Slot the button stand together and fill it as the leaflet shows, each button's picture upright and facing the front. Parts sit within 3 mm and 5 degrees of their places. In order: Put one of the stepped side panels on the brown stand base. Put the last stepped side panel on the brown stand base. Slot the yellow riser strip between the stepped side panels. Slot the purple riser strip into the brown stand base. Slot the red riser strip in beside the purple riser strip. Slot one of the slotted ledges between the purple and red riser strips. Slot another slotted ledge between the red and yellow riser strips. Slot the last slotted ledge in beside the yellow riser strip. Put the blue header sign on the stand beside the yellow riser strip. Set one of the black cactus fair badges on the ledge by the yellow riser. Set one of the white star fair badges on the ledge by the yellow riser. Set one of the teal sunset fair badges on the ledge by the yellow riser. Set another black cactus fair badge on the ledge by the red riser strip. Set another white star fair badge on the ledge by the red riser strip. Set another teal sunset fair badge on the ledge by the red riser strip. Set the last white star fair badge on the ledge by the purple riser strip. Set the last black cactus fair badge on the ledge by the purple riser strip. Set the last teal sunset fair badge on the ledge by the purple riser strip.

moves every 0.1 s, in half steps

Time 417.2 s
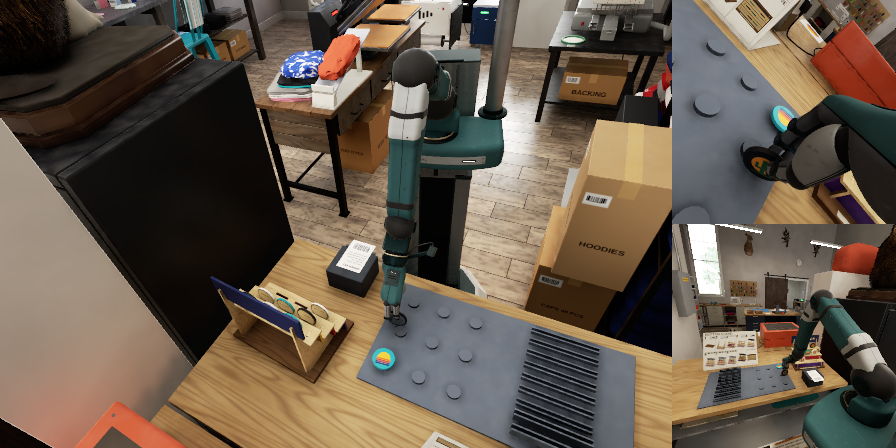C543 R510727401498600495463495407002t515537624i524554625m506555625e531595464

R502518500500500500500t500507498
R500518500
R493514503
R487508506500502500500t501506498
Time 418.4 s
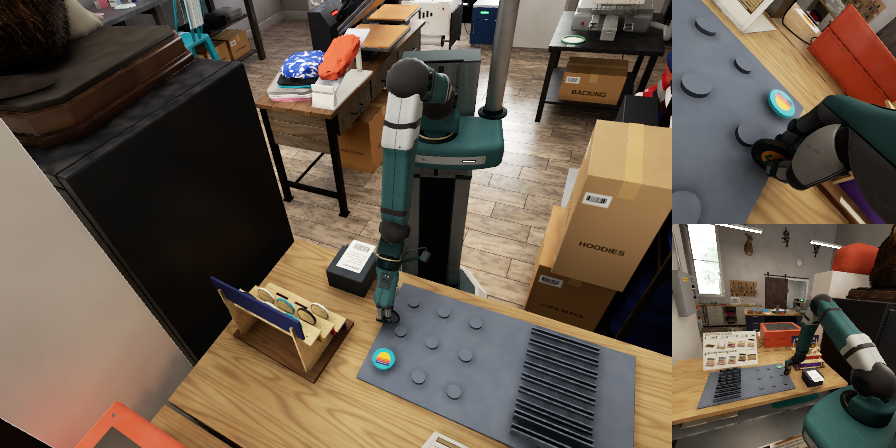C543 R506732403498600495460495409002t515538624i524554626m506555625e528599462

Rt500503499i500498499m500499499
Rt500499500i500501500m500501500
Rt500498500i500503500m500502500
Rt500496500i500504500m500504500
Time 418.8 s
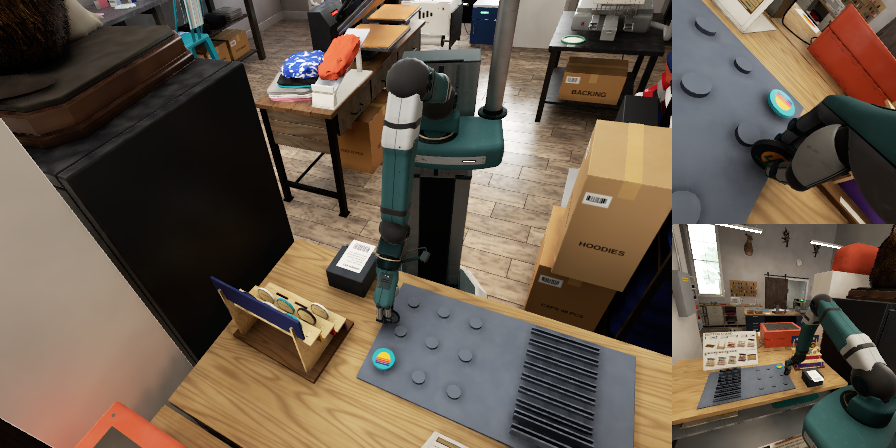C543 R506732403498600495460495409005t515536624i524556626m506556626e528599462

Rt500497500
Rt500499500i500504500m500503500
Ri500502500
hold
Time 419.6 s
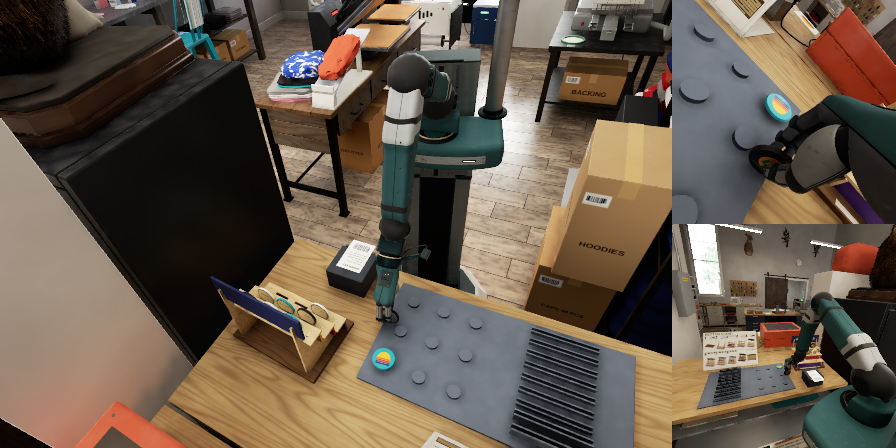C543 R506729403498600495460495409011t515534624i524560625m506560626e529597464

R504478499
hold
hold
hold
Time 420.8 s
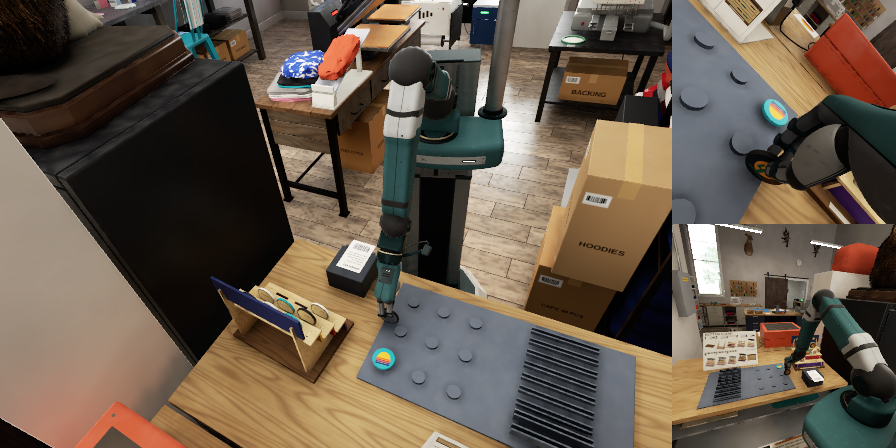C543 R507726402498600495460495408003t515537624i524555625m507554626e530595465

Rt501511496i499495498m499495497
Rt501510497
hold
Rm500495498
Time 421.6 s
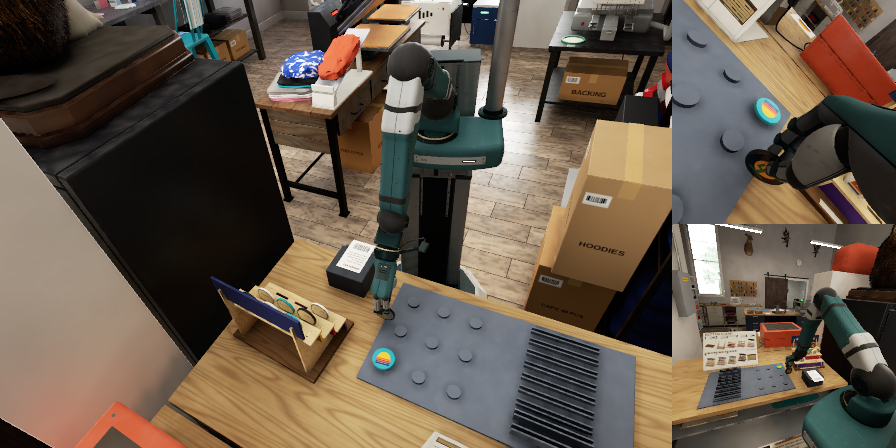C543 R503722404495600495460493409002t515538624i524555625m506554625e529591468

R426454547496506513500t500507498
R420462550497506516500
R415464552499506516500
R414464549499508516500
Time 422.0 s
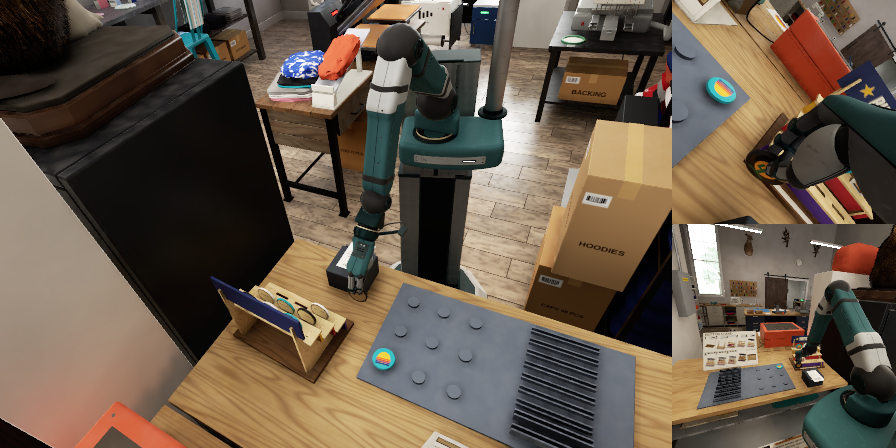C543 R486713415483598493457486411003t515537624i524555625m507554625e524585478

R411464543499506516500
R406468525501506516500
R402474504501504516500
R403486484501502514500i499497499
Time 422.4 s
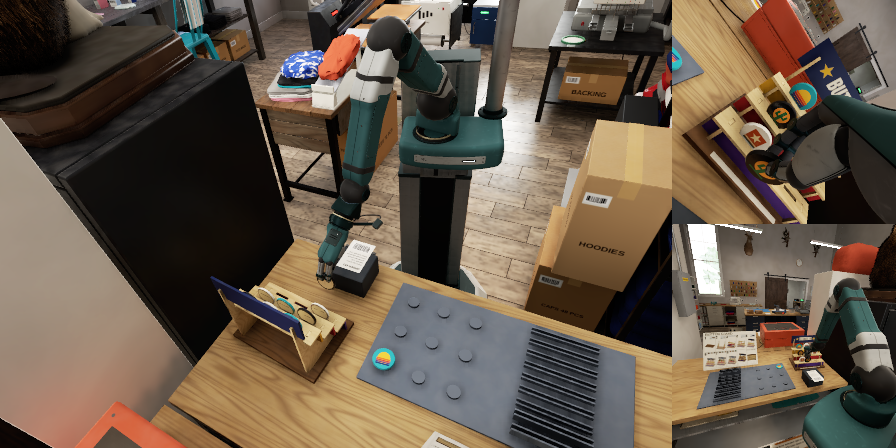C543 R466706420471596493455481413003t515537624i524555625m507554625e519584483

R408502469502502511500
R429522469501500508500m499497499
R461538479
R486538489
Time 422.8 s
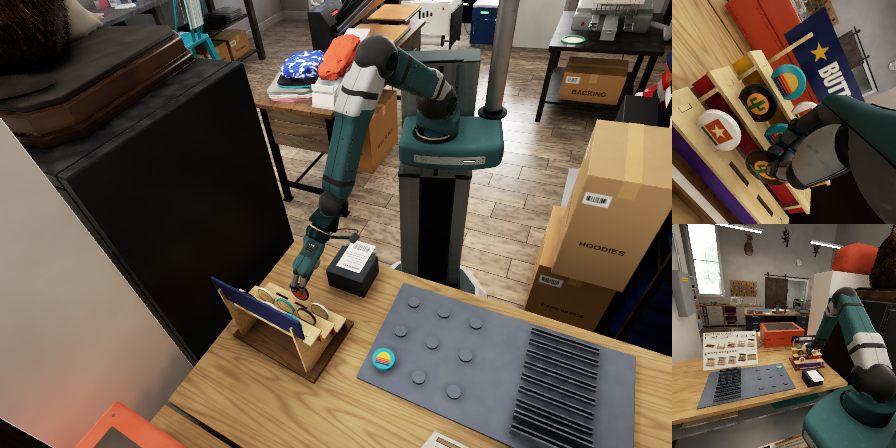C543 R450710414466594495456479413003t515537624i523555626m506555626e511592479

R496526497
R500514500
hold
hold
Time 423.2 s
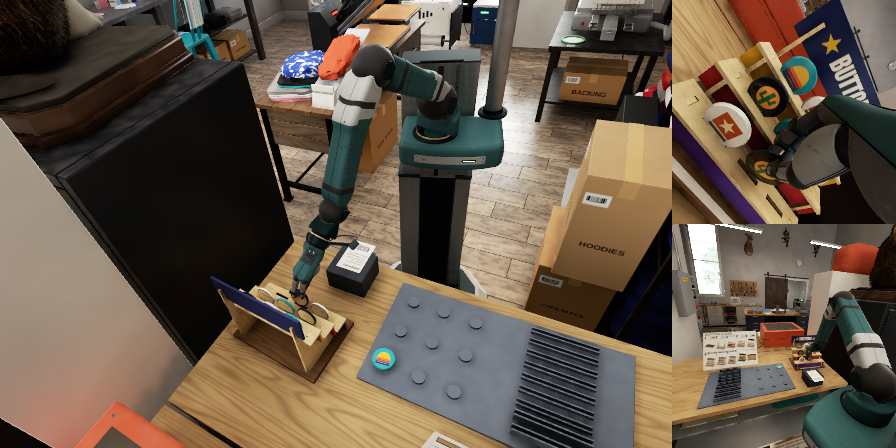C543 R450714414465594494456478413003t515537624i523555626m506555626e510595478

hold
hold
R498500500498502500500
R498502500494504501500
hold
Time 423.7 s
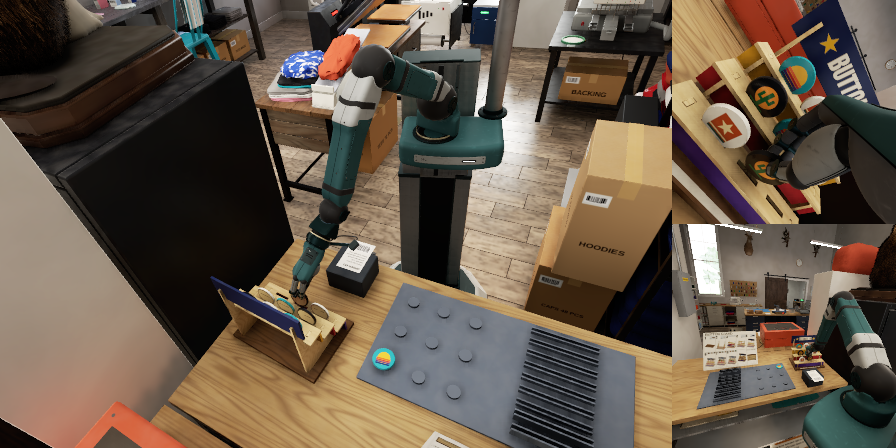C543 R450714413465594493455476414003t515537624i523555626m506555626e510595478

R500502502
R502504502
R504506503
R502506502
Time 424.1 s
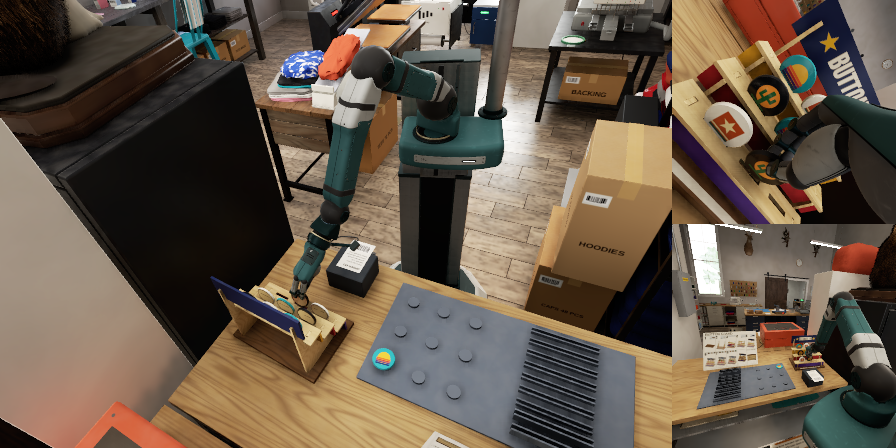C543 R450715414465593492455476414003t515537624i523555626m506555626e509596477

R500504500
hold
hold
hold
R500502500t501505498i500497499
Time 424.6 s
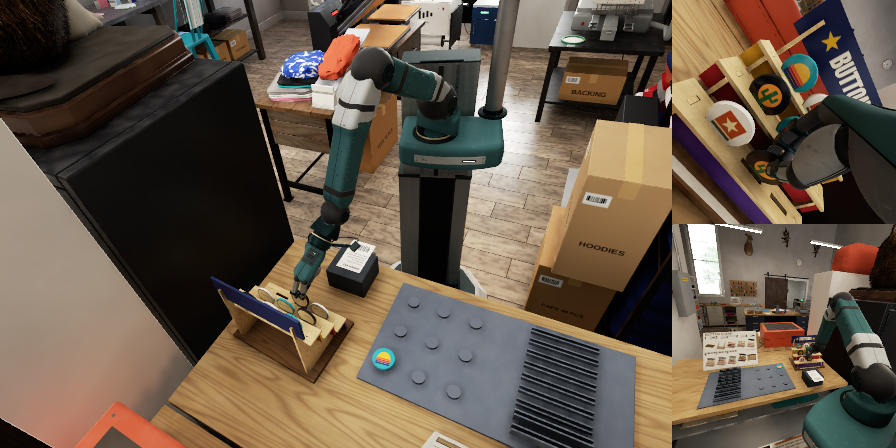C543 R450715414465593492455476414003t515537624i523555626m506555626e509596477

R500506500
Rt500504499
R500502498i500498499m500498499
R499500496502498502500
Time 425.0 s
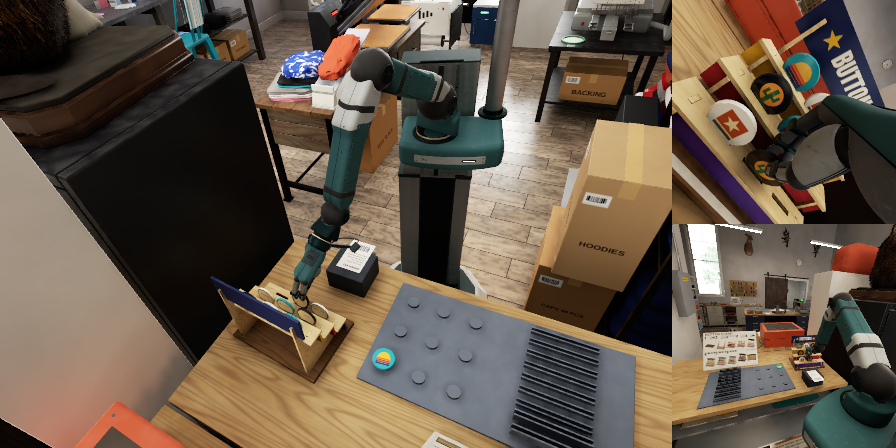C543 R450716414465593492455476414003t515537624i524555625m506554626e509597477

R497500493502496502500t500504499
R497502493502498502500
R497504495
R497504495
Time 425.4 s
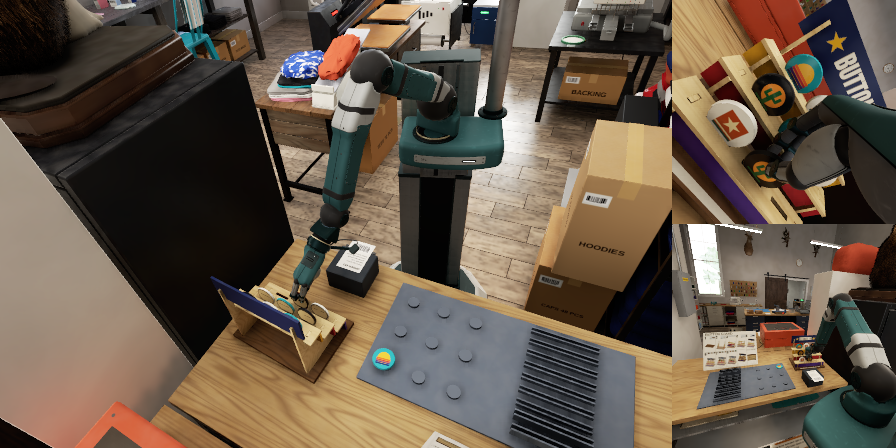C543 R449716413464593493457476413003t515537624i524556625m506555626e509598476

R497504495
hold
hold
hold
hold
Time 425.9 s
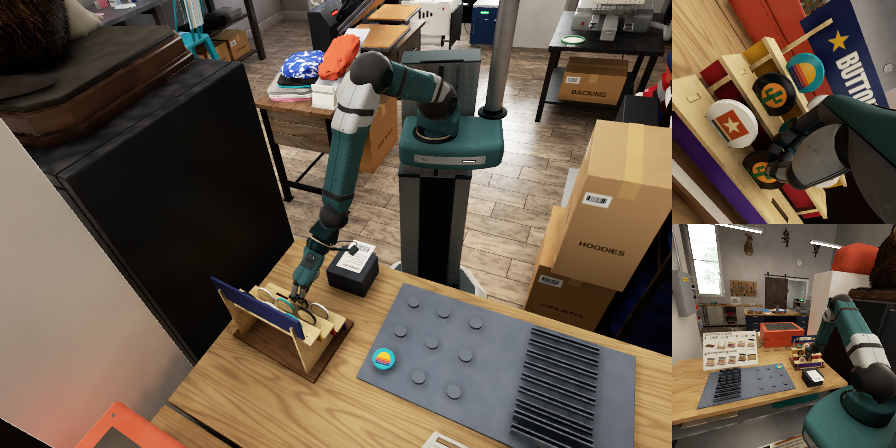C543 R449717412464593492457476413003t515537624i524556625m506555626e508598476

hold
R502500498
hold
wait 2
Rt500502500i500499500m500499500
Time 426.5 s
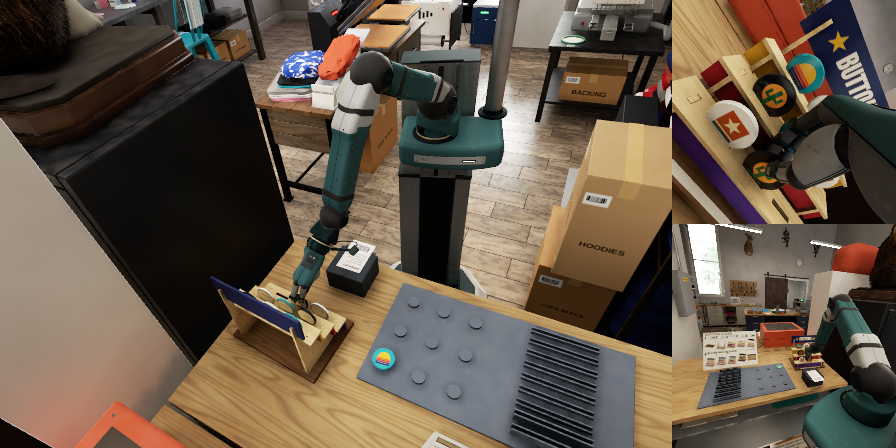C543 R449717412464593492457476413003t515537624i524556625m506555626e508598476

Rt501500500i500499500m500499500
Rt500498500i500502500m500502500
Rt500496500i500504500m500504500
hold
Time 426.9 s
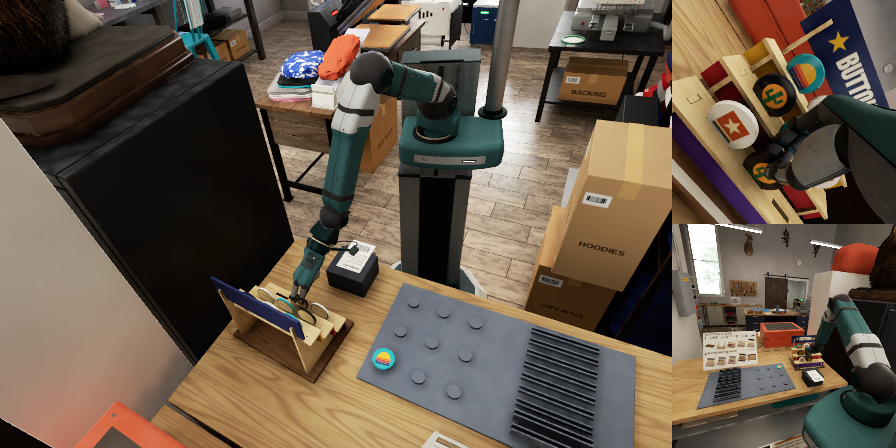C543 R449717412464593492457476413007t515535625i524557625m506557626e508598476

Rt500498500i500503500m500505500
hold
Rm500501499
hold
Ri499500500
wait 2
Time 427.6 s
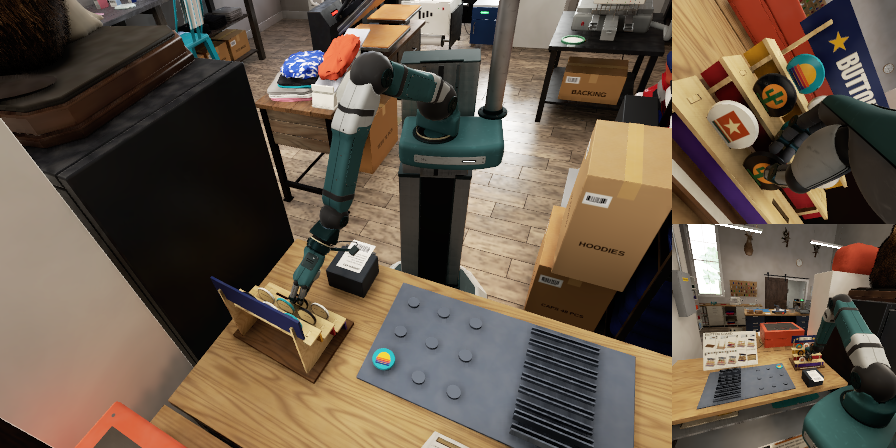C543 R449717412464593492457476413013t515533625i524560626m506560625e508598476

R500494500
R500486502
R502480502
R503474505
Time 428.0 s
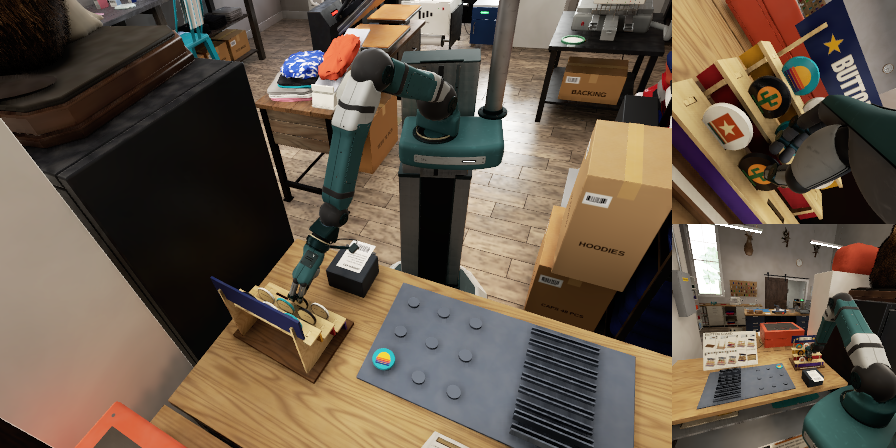C543 R449714412464593492457476413013t515533625i524560625m506560625e509596477

R508472512
R511472518
R508482514
hold
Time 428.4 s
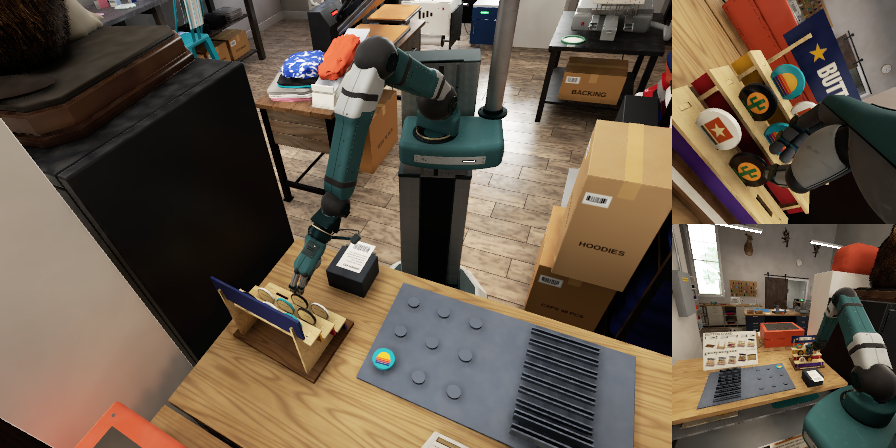C543 R451709415463593492457476413013t515533625i524560625m506560625e512591480

hold
hold
R541496487502498490500t500495500i500506500m500506500
R584492477504496480500t500484500i500517500m500517500
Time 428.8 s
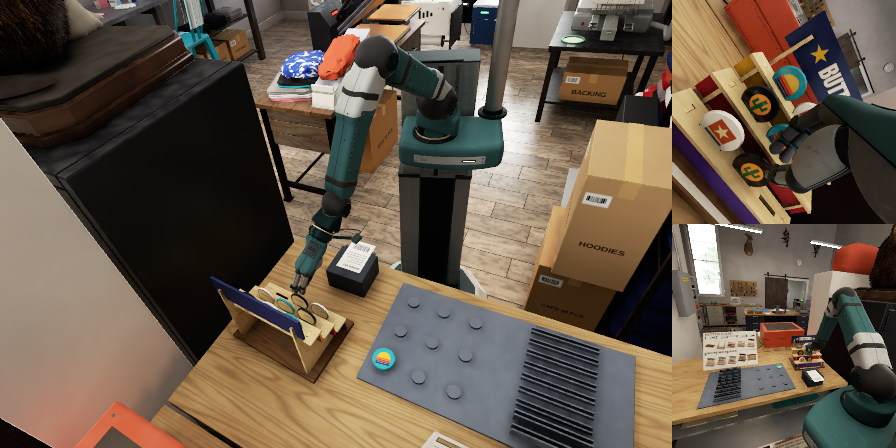C543 R454709414467594493456478413014t515532625i524561625m506561625e513590480

R599490471506494479500
R599492469508492479500
R594498462508492479500
R588506451508494481500
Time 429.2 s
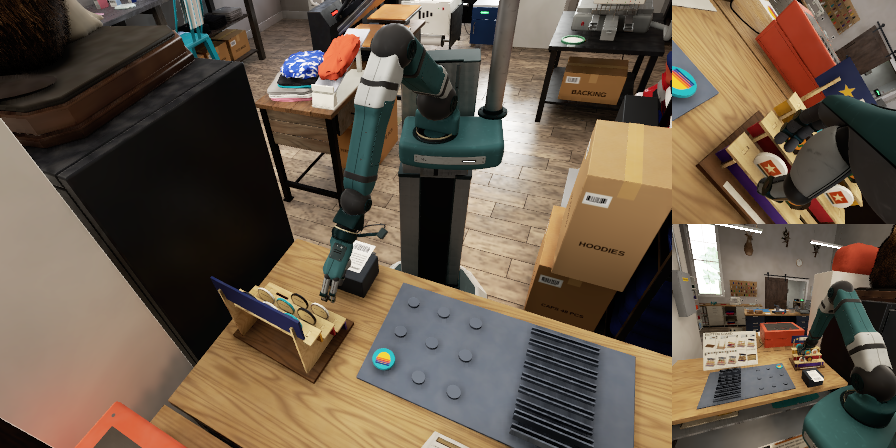C543 R476708407482598496458489410045t515518625i524577626m506577625e522586478

R575520434510494481500
R561532422509494483500
R550540414509496485500
R547542413509496485500
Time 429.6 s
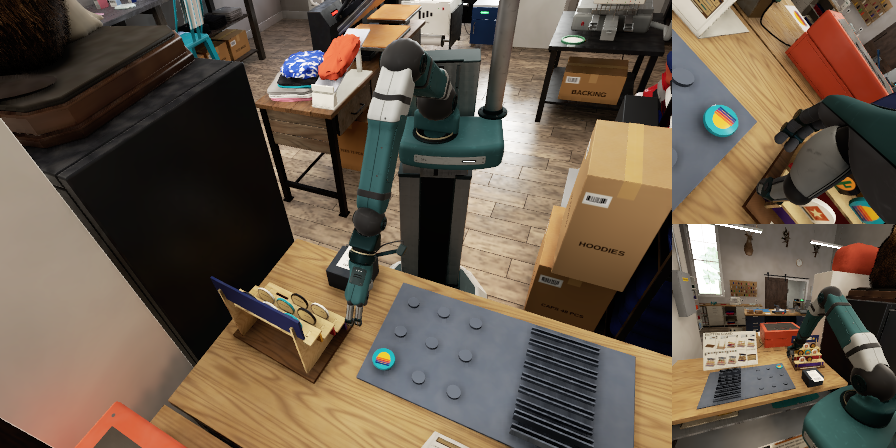C543 R490714392495600503461501408045t515517625i524577626m506577625e526593468

R545542413508498487500
R542540414508498489500
R535534431508498491500
R525524452505500493500
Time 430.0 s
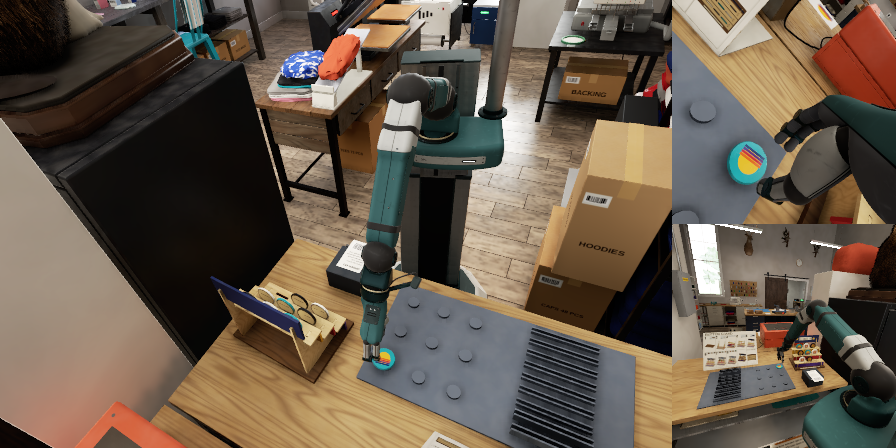C543 R498723375503599511463511408045t515517625i524577626m506577625e528607457

R515512474
hold
hold
hold
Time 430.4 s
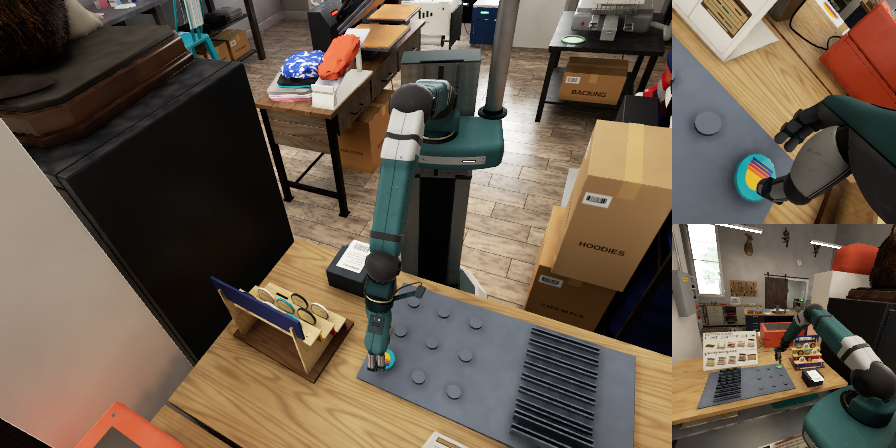C543 R500724371505599511463512408045t515517625i524577626m506577625e529610455

R500526500500498502500
R500548502
R500544500
R500528500
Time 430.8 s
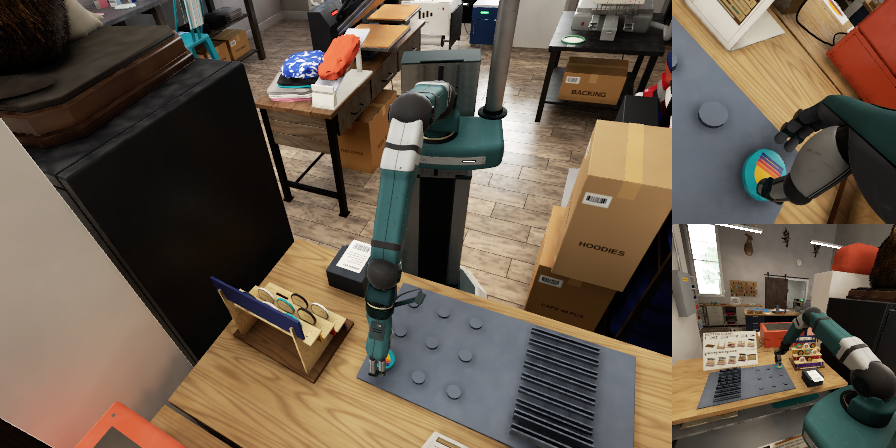C543 R500732371504599511464512407045t515517625i524577626m506577625e528615453

R500516502498500502500
R500510502496500501500
R501508504496500501500
R501506504496500501500
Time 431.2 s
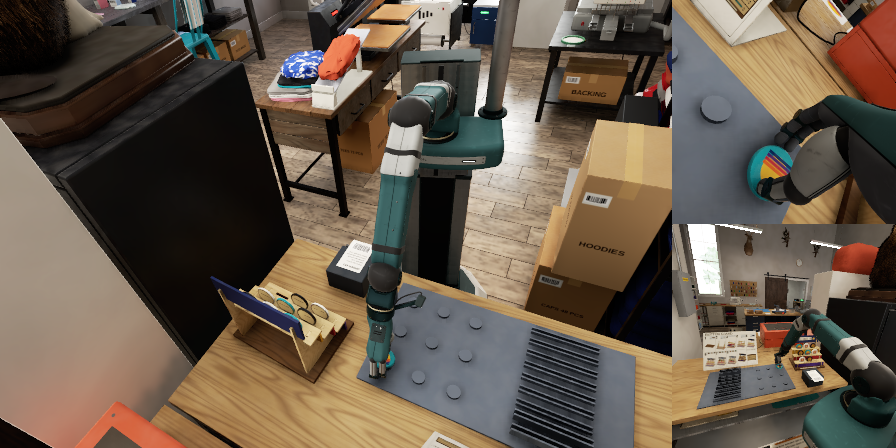C543 R500735372503600509464510407045t515517625i524577626m506577625e528616453

R502502502
hold
hold
hold
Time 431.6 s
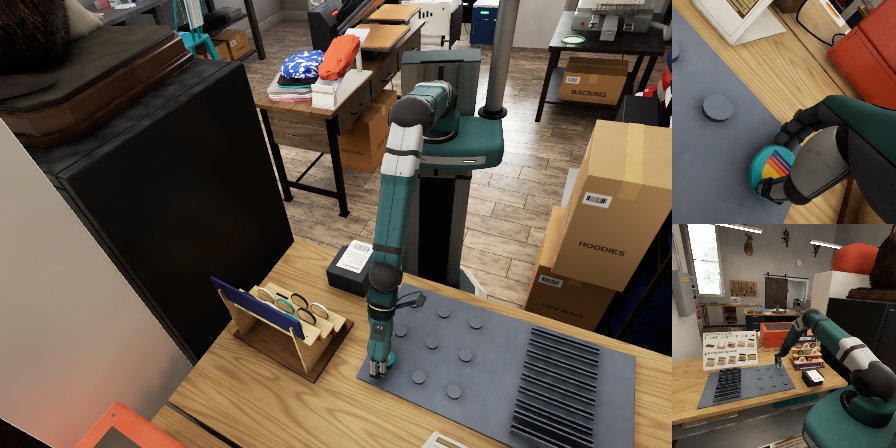C543 R500735372503600508464509407045t515517625i524577626m506577625e528616453

R501500504t500507500i500495500m500495500
R501500506
R503498507498500502500i500495500m500495500
R503498507496500501500t500505500i500495500m500495500
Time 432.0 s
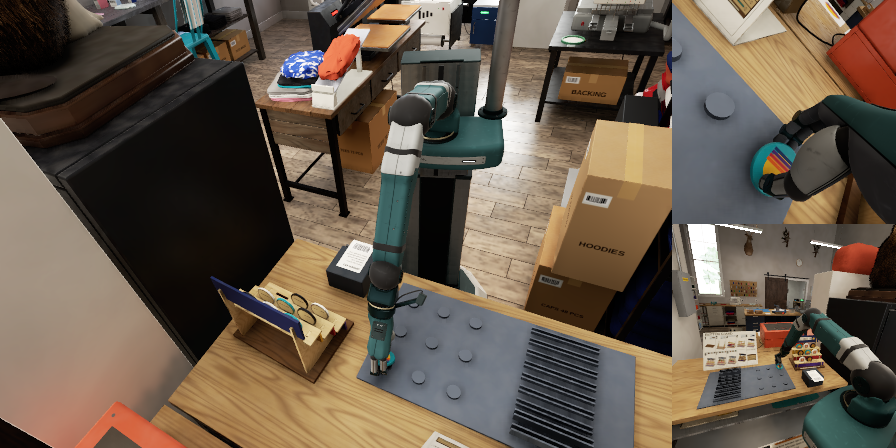C543 R501735373503600507464508407035t515523625i524573626m506573625e528615453

R503498507496500501500t500505500i500495500m500495500
R503498507496500501500t500505500i500494500m500495500
R502488511493500503500t500505500i500494500m500499500
R503476515489500504500t500505499i500499499m500499499
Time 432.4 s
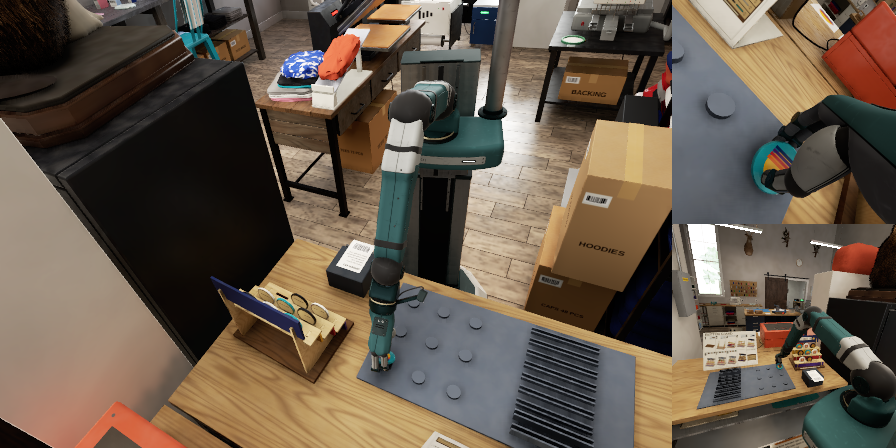C543 R501734374501600503464503407026t515528625i524568626m506570626e528613454

R505470517t500505499
R505474515t500504500i500503500
R503482515
R505486517t500503500
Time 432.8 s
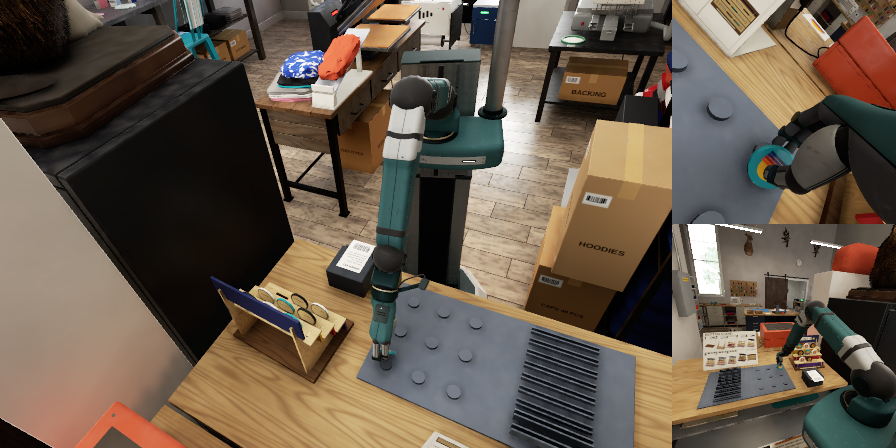C543 R502728378500600500464499407022t515533624i524569625m506570625e529606457

R505488517500500500500t500504500
R503492515t500504500
R502496509
R501498504t500504500
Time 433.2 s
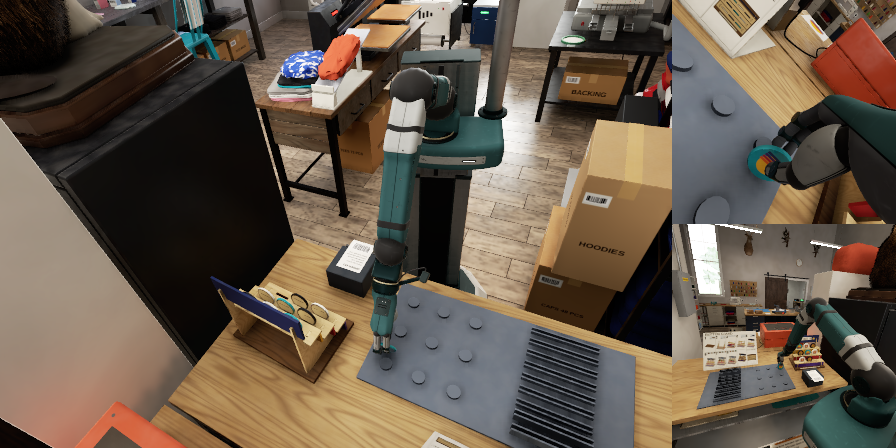C543 R503726381500600499464499407018t516537624i524569626m506570625e530603459

Rt500504500
hold
Rt500504500
Rt500502499i500497500m500498500
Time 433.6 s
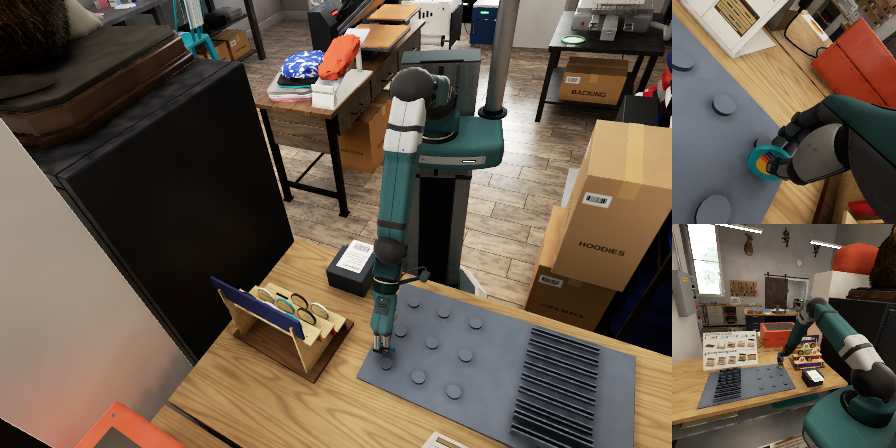C543 R503726381500600500464499407014t516541625i524569626m506570625e530603459

Rt500506498i500495499m500496499
Rt499501500i500494500m500495500
Ri500495500m500495500
Ri500496500
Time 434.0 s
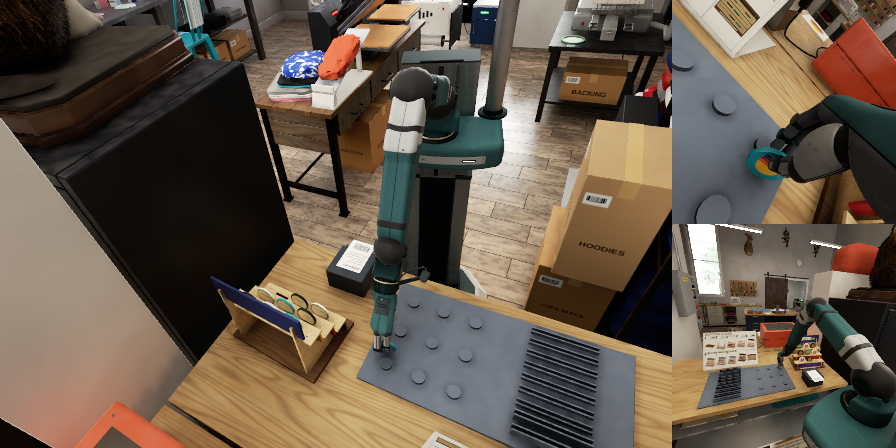C543 R503726381500600500464499407006t515543624i524563626m506565625e530603459

Ri500495500m500495500
Rt500499500i500495500m500495500
Ri500499500m500495500
Rt501504498i500499499m500500499
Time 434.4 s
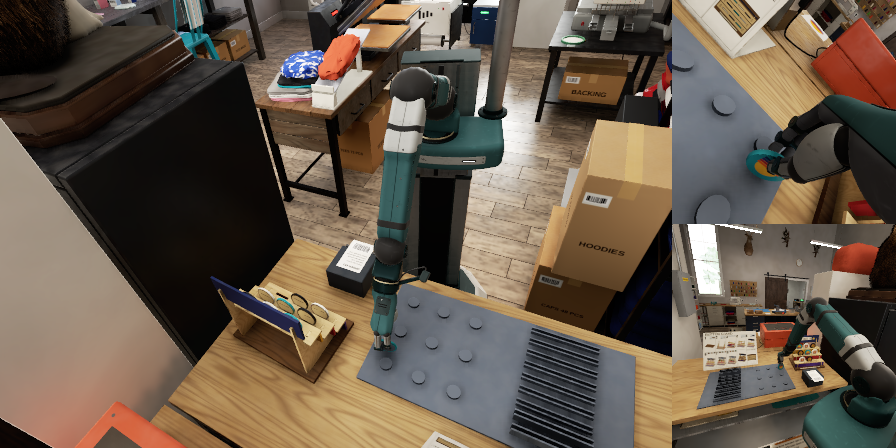C543 R503726381500600500464499407005t515540625i524559626m506561625e530603459

Rt501509497i499498499m500500499
Rt501513495i499496498m500499498
R502498500t501510497m500497499
R514488499493498503500t501507498
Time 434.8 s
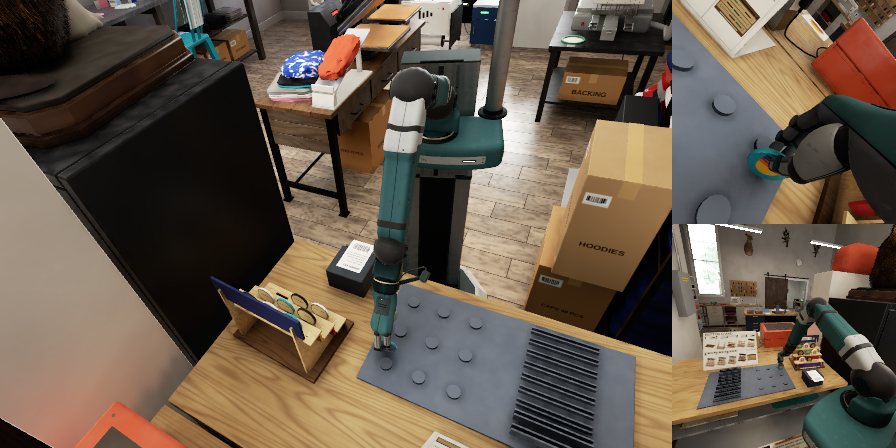C543 R503726381500600500464500407002t515544624i524560625m507562625e530603459

R525480496487496504500t501506498i499496499
R521496498489498502500
R508516499t501506498
R500524500t501505498m499498499
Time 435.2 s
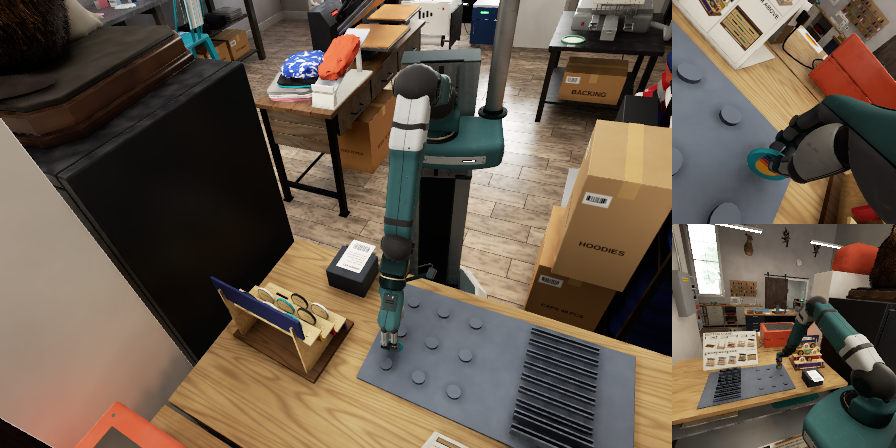C543 R507726381498600493465493407003t515543624i523560625m507562625e532602459

R498520500
R500520502i500497499
R502518500
R509514496500498500500
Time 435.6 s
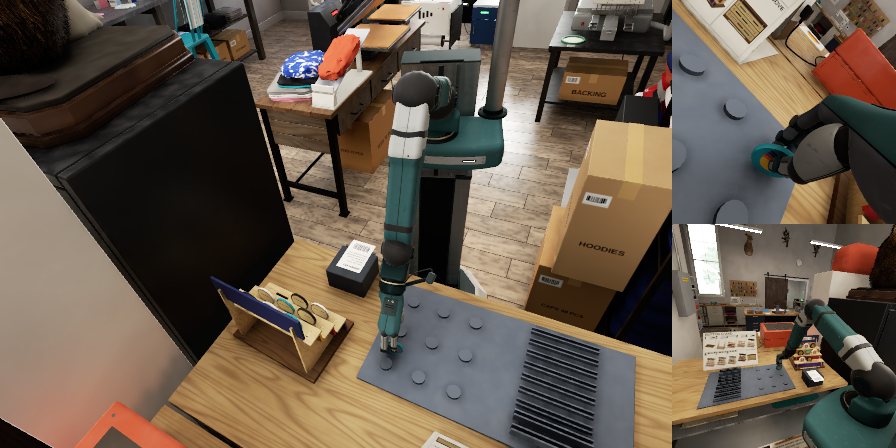C543 R507730381498600493465493407003t515543624i524560625m506562625e531605457

R519510495500496500500
R523508494500494500500
R524506492
R522506492500496500500
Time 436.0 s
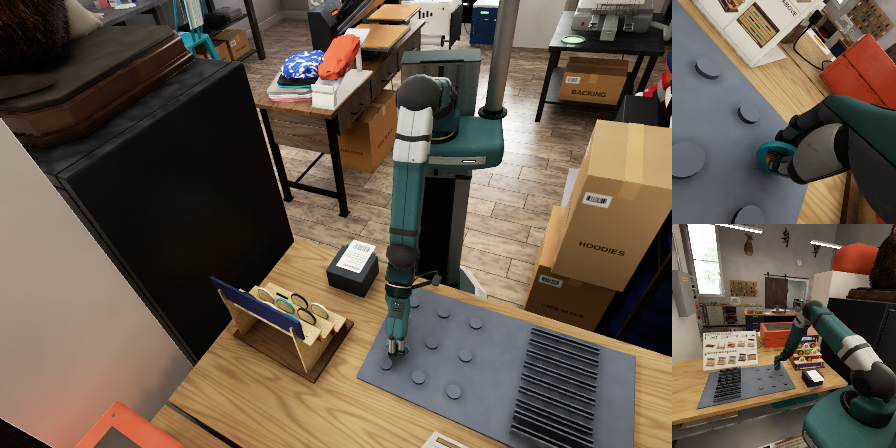C543 R511732379498600493468493406003t515543624i524560625m506562625e533606456

R520508493500496500500
R519508495500496500500
R519508495500496500500
R519508495500496500500
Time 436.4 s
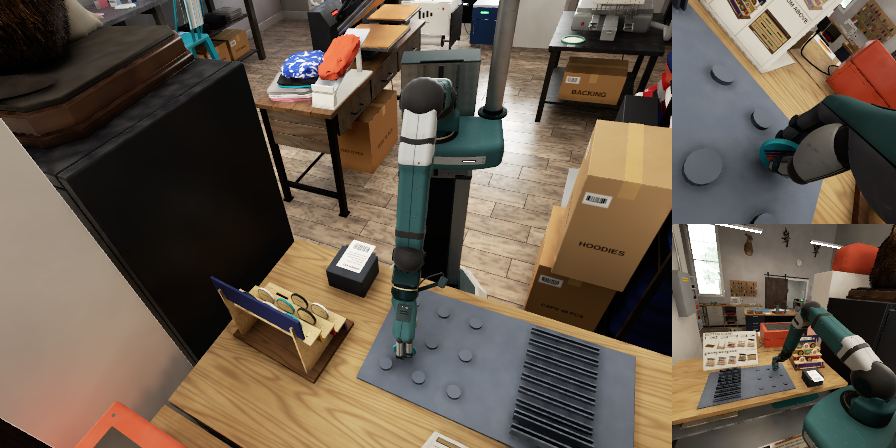C543 R516733378498600493471493405003t515543624i524560625m506562625e535608454

R517508497
R511504498500498500500
Rt500504499
hold
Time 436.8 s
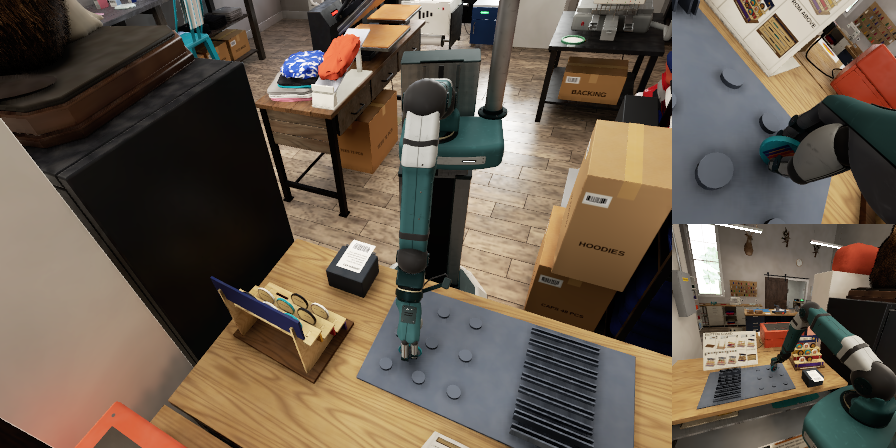C543 R518734378498600493473493404003t515543624i524560625m506562625e536608454

R500502500
hold
hold
Rt500504499
Rt500501500i500499500m500499500
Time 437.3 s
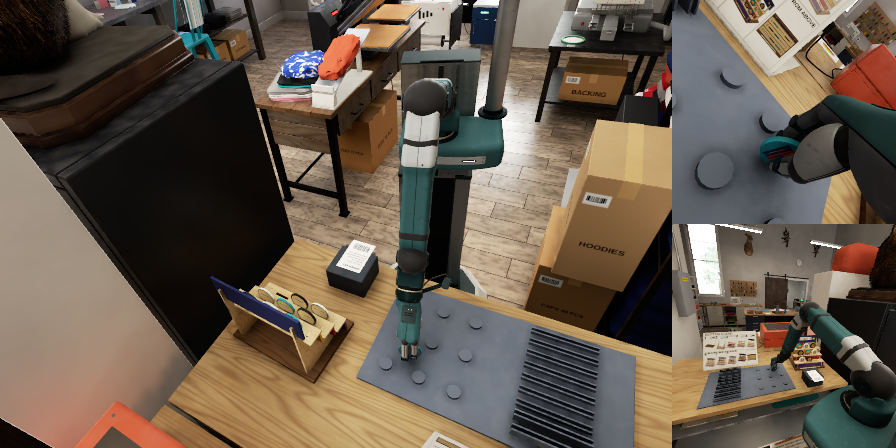C543 R518734378498600493473493404003t514543624i524560625m506562625e536608454

Rt500499500i500501500m500501500
Rt500498500i500503500m500503500
hold
hold
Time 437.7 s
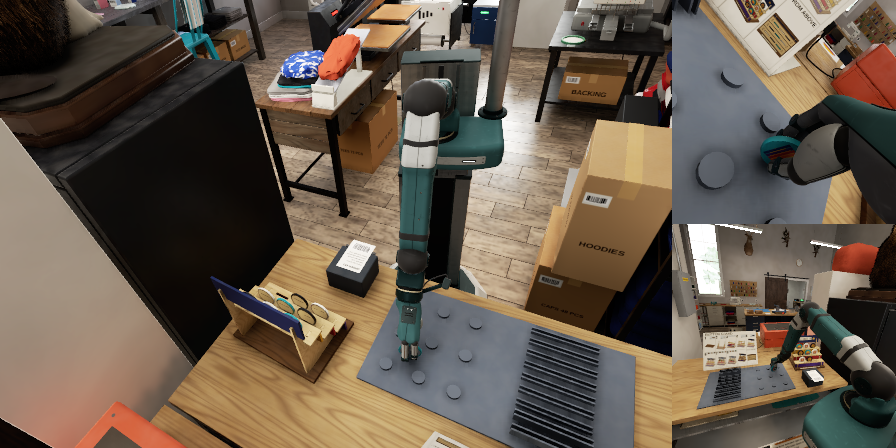C543 R518734378498600493473493404007t514541624i524562625m506564625e536608454

R500496500t500494500i500499500m500499500
R500484500t501493500i500497500m500495500
R498472502
R498466502
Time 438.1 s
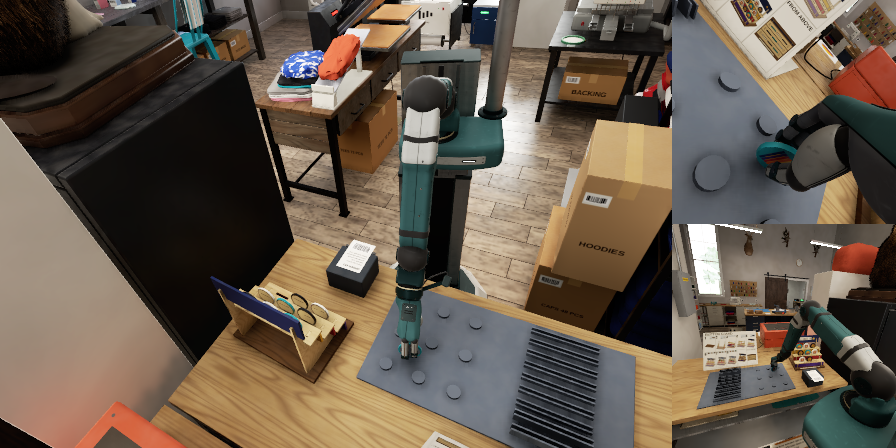C543 R518731378498600493473493404011t515535624i524561625m506561625e536606455

R496466499
R498482500
R500494500
hold
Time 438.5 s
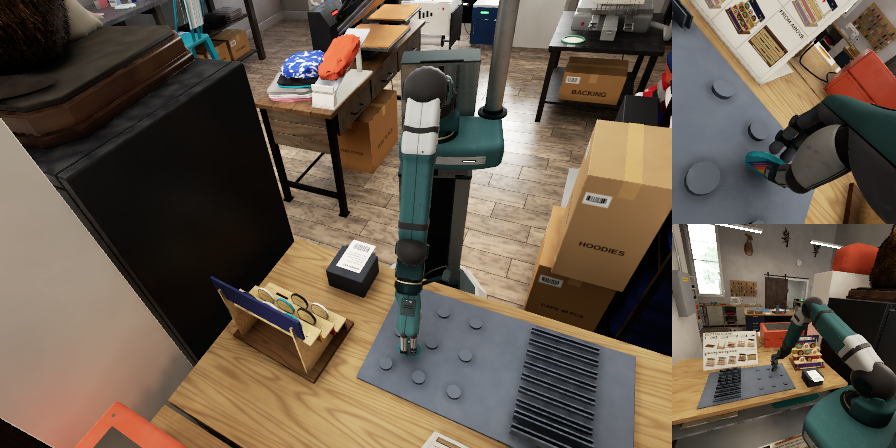C543 R517727378498600493472493404011t515534624i524560625m506560625e536603457

hold
Rt500505500i500496500m501496500
hold
Ri500496500
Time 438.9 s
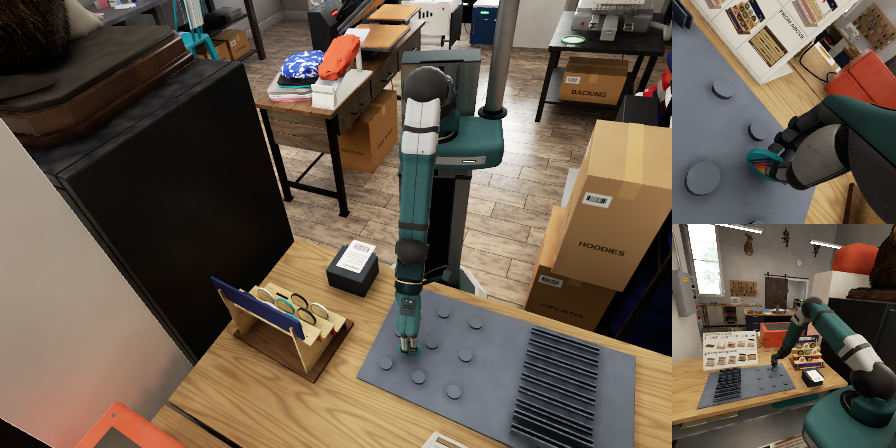C543 R517727378498600493472493404005t515537624i524557625m507557625e536603457

Ri500495500m500496500
Rt500502499i500499500m500499500
Rt501506498i499498499m499498499
Rt501511496i499498498m499497498
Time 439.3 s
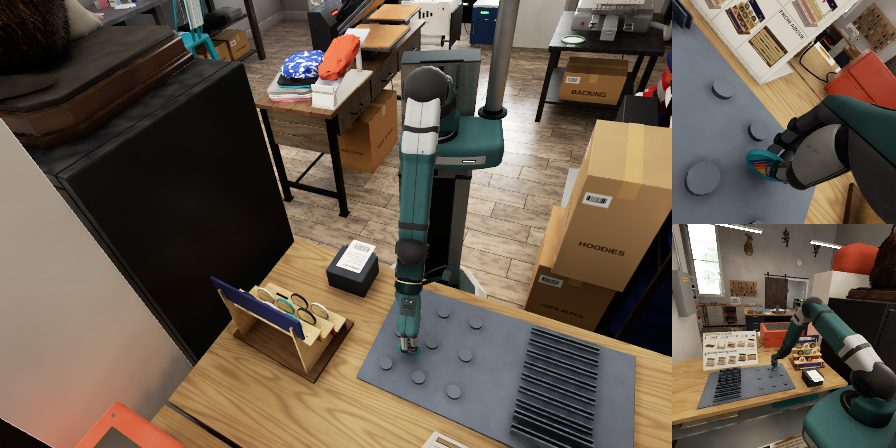C543 R517727378498600493472493404004t515537624i524556625m506556625e536603457

Rt501511496i499497498
Rt501510497i499496498m500496498
hold
Ri499495499
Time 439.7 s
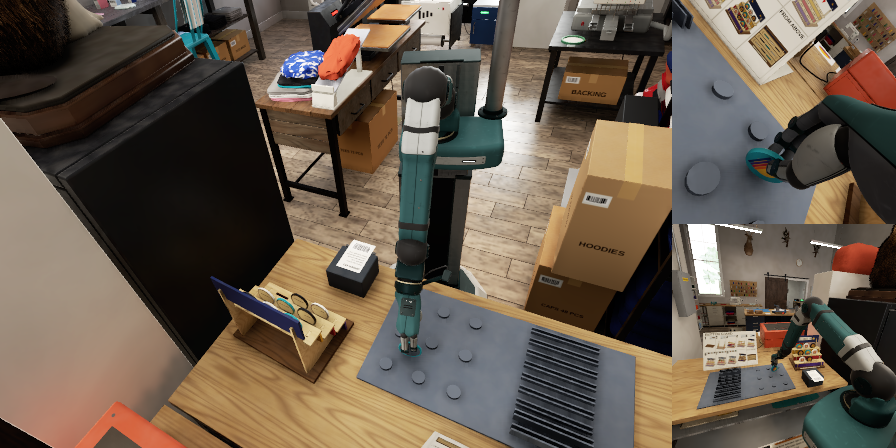C543 R517727378498600493472493404002t515539624i524556625m506556625e536603457

hold
hold
R498500498504502499500t501508497
R498502498509502498500t500507498i499496499
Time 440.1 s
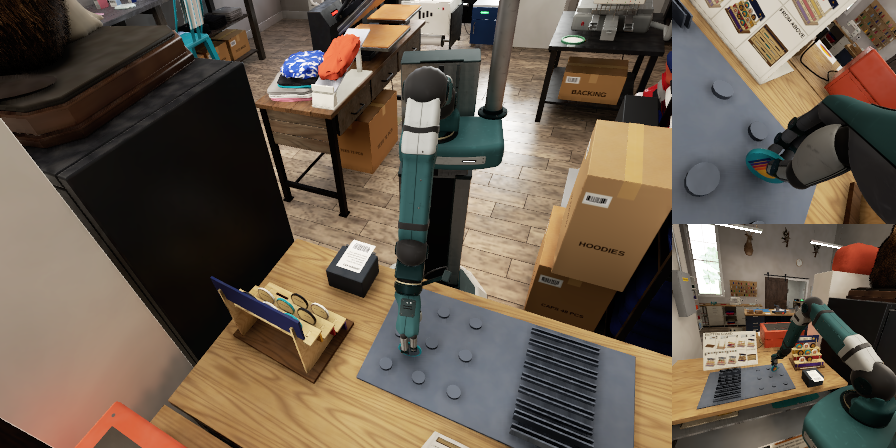C543 R517727377499600495472495404002t515539624i524556625m507556625e536603457

R498508498507500497500t500506498
R500514500m500497499
R500518502
R500516500i500497498
